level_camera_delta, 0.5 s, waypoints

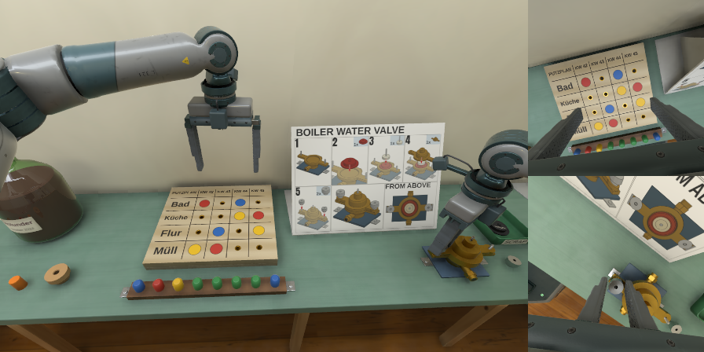R 422 491 351, 0 100 0, 85 0 52, 33. L -90 356 488, 0 100 0, 100 0 -4, 128. Base. Camera 564, 0 62 78, 100 0 0

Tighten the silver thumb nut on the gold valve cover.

R500500500500357500500 L500500500500500500500 B500500500
